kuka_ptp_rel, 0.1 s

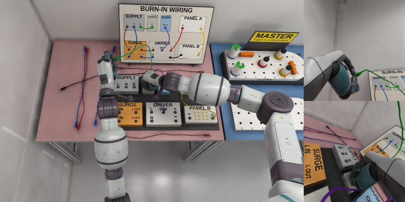R joints 81 34 -90 89 46 -47 43, 783 -34 52, 6 1 -100, 89 44 6, 0, tips 22 49 152, 34 66 155, 8 60 152. L joints 32 7 -6 104 8 -26 27, 843 139 303, 83 -37 -42, -52 -26 -81, 0, tips 26 -44 134, 29 -68 135, 9 -55 78. Torso joints 552. Base. Camera 216 198 1201, 38 -18 -91, -28 -96 7

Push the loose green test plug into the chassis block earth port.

R: PTP_REL {A1 0.05, A2 0.07, A3 0.04, A4 0.13, A5 0.03, A6 -0.08, A7 0.01}
R: SET_thumb({thumb_x -1.0, thumb_y -5.0, thumb_z 2.0})
R: SET_index({index_x 0.6, index_y 3.5, index_z 1.0})
R: SET_middle({middle_x -0.1, middle_y 5.0, middle_z 1.2})
